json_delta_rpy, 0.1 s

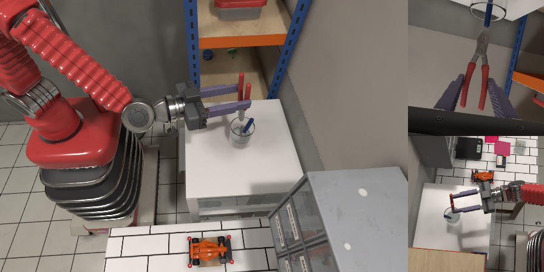R 172 678 422, -25 96 -11, -97 -26 -3, 54. Camera 588 561 874, -54 2 -84, 6 100 -2

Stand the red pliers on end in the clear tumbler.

{"arm": {"position": {"x": 0.6, "y": -0.9, "z": -12.1}, "grip": 0.27}}
